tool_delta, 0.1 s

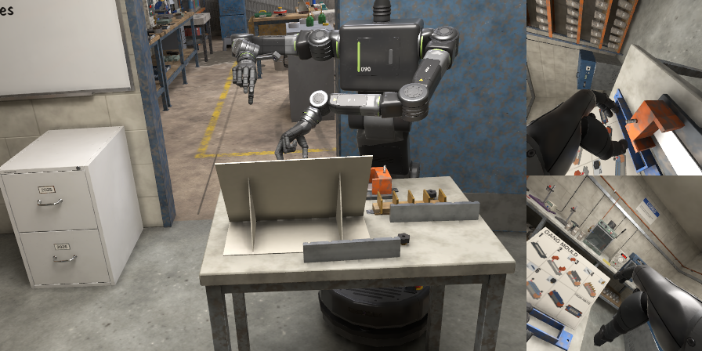R -73 410 1587, -6 84 -55, 1 -55 -84, 96, tips 15 -12 123, 24 105 124, 6 106 125, -10 40 66, -22 39 60. L 58 640 1559, 0 82 -58, 100 -1 -1, 50, tips 15 -14 124, 24 -80 126, 7 -80 126, -10 -40 66, -22 -39 59. Base. Camera 765, -3 40 92, 100 7 0

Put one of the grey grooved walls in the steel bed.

R510478505511512515500t500500500i500500500m500500500r500500501l500500500 L500500500500500500499t500501500i500499500m500500500r500500500l500500500 B500500500
